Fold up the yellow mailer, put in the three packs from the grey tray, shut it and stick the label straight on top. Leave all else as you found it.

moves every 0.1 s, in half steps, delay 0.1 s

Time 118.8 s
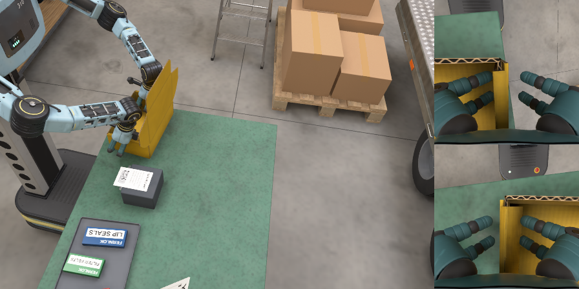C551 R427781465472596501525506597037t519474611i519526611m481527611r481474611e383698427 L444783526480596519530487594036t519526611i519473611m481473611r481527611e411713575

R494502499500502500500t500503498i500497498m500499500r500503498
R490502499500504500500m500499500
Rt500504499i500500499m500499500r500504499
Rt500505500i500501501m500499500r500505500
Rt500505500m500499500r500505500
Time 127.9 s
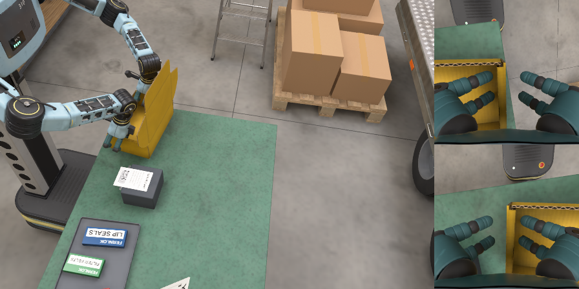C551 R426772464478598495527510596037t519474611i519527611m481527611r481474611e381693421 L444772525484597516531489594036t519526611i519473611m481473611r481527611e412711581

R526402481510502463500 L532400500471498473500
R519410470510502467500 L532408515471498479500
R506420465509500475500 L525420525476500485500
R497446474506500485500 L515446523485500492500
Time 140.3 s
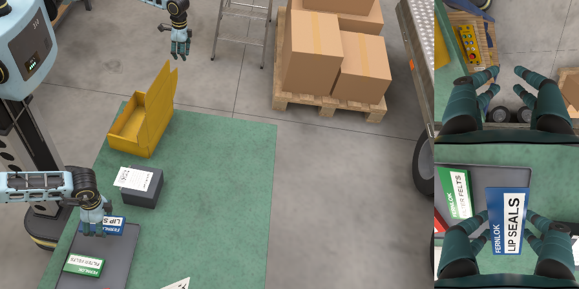C551 R428762381501600500506500600052t519467631i519535631m481535631r481466631e358681363 L479749567504600494523505597023t519520631i519481631m481481631r481520631e407693603

R496464624500506502500
R496478632500508502500e554502509
R496484634502508500500e565504515
R496486634502508500500e573502519
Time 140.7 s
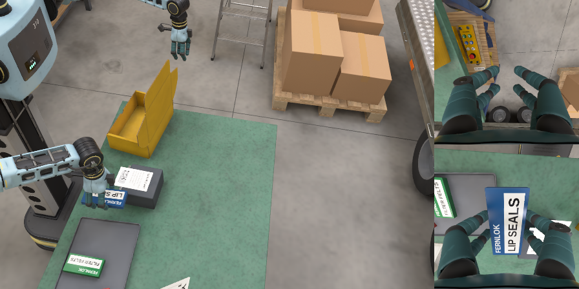C551 R428756401500600499510501599052t519467631i519535631m481535631r481466631e363681364 L479749567504600494523505597023t519520631i519481631m481481631r481520631e407693603

R494486634502508500500
R494486634502508500500
R494486634502508500500
R496488634502506500500
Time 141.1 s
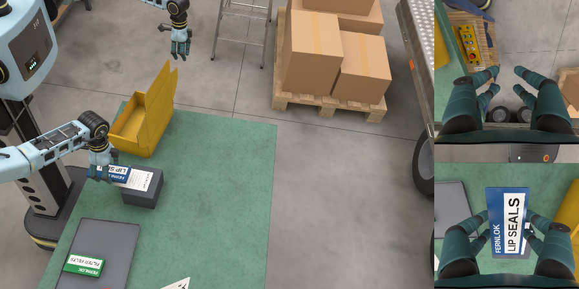C551 R428754423500600500515500599052t519467631i519535631m481535631r481466631e375681368 L479749567504600494523505597023t519520631i519481631m481481631r481520631e407693603

R500488634502506500500
R506490634502508500500e602510573
R514492631502508500500
R522494631502508500500
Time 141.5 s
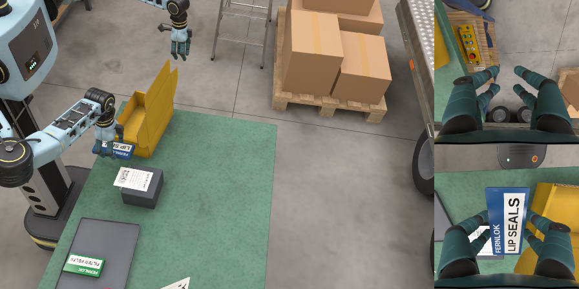C551 R428752446500600500519500598052t519467631i519535631m481535631r481466631e391684377 L479749567504600494523505597023t519520631i519481631m481481631r481520631e407693603

R530496629502508500500
R538498626502508498500
R544500626502508498500
R546500624502506498500e558510617
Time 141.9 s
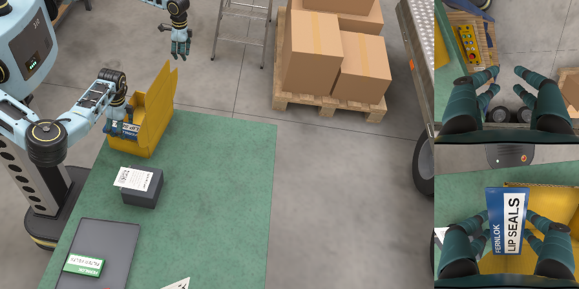C551 R434752468499600499524501597052t519467631i519535631m481535631r481466631e407686394 L479749568504600494523505597023t519520631i519481631m481481631r481520631e407693603

R546514618502506498500e546512618
R541534606502506498500e533520615
R532566581502506498500e516534591
R518594547e503546564
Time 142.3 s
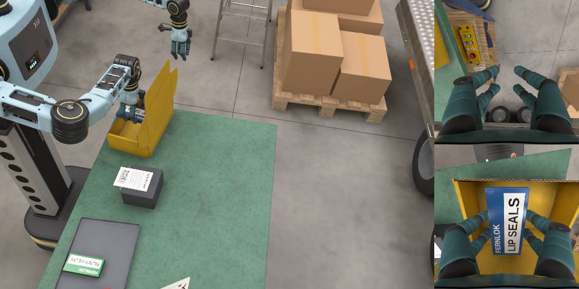C551 R441755487499600499528501596052t519467631i519535631m481535631r481466631e415688414 L479749568504600494523505597023t519520631i519481631m481481631r481520631e407693603

R509606520
R502604502
R500586496
R500568496
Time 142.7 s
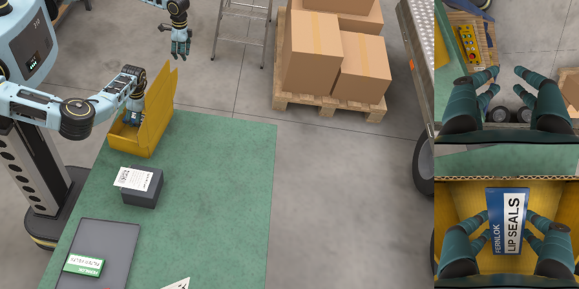C551 R443772492499600500529501596052t519467631i519535631m481535631r481466631e415696423 L479749568504600494523505597023t519520631i519481631m481481631r481520631e407693603

R498546496
hold
R498508496
hold
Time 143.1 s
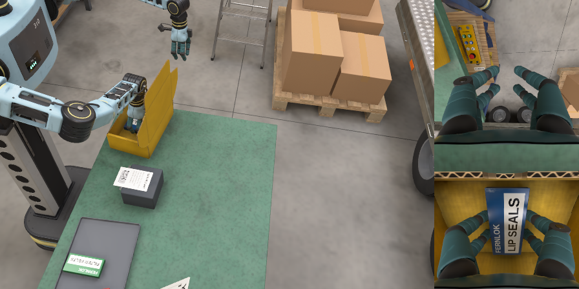C551 R443780492500600500529500596052t519467631i519535631m481535631r481466631e414701425 L479749568504600494523505597023t519520631i519481631m481481631r481520631e407693603

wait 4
Rt500507499i500488498m500489498r500511498
Rt500499500i500499500m500499500r500499500
Rt500498500i500502500m500502500r500498500
Rt500496500i500504500m500504500r500496500
Rt500492500i500508500m500508500r500492500
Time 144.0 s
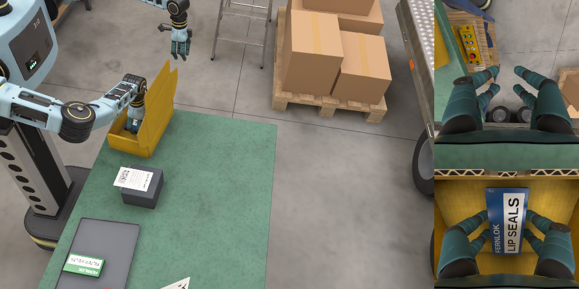C551 R443780492500600500529500596056t519465631i519537631m481536631r481464631e414701425 L479749568504600494523505597023t519520631i519481631m481481631r481520631e407693603

hold
Ri500504500m500504500r500495500
Ri500501500
R498488498
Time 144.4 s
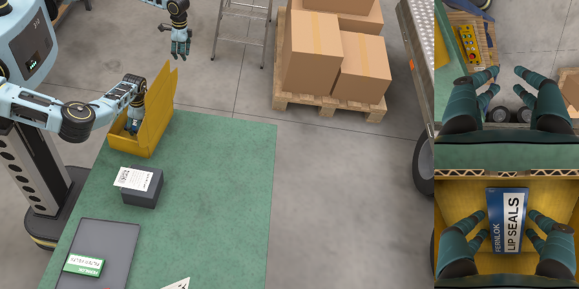C551 R443780492500600500529500596070t519457631i519543631m481543631r481457631e414701425 L479749568504600494523505597023t519520631i519481631m481481631r481520631e407693603

R498466498
R498438498
R498414500e514458489
R496396494
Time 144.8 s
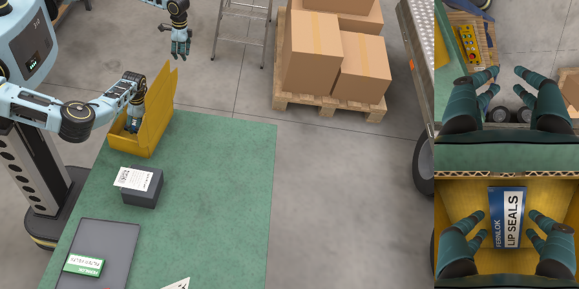C551 R443775492500600500529500596070t519457631i519543631m481543631r481457631e414699424 L479749568504600494523505597023t519520631i519481631m481481631r481520631e407693603

R493384482
R488394457
R480422421500498500500
R473456391500496502500
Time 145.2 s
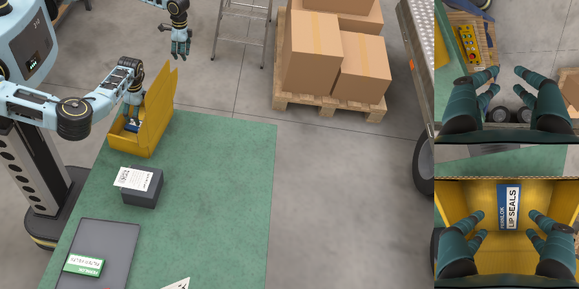C551 R443757489501600501529499596070t519457631i519543631m481543631r481457631e416690418 L479749568504600494523505597023t519520631i519481631m481481631r481520631e407693603

R470480373498496502500e461480390
R470492367498496502500e451482392
R470498367e441484395
R470502367498496502500e429484393
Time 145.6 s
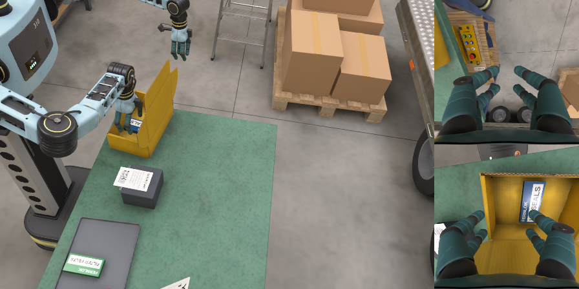C551 R438752471501600501527499596070t519457631i519543631m481543631r481457631e410686400 L479749567504600494523505597023t519520631i519481631m481481631r481520631e407693603

R472504365
R474506365498496502500
R474508365
R474510365500496502500
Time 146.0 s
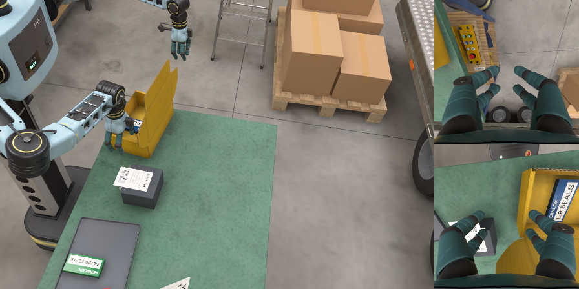C551 R434752449501600501525499597070t519457631i519543631m481543631r481457631e397684382 L479749568504600494523505597023t519520631i519481631m481481631r481520631e407693603

R476510365
R476510365498496500500
R476510365
R476510365498496500500
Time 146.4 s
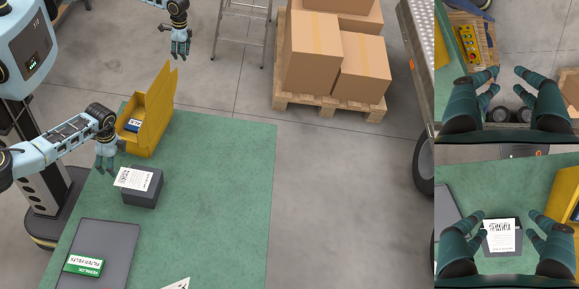C551 R431754426500600501523499597070t519457631i519543631m481543631r481457631e380683370 L479749567504600494523505597023t519520631i519481631m481481631r481520631e407693603

R476510367
R478510367
R476510369498498500500
R478508369498496500500
